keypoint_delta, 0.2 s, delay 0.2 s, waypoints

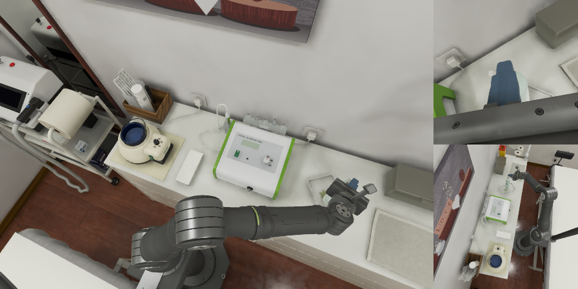R 398 846 264, 58 53 62, 73 0 -68, 0. Camera 1114, -8 89 45, 100 9 0

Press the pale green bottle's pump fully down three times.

R502484502492507501499507495
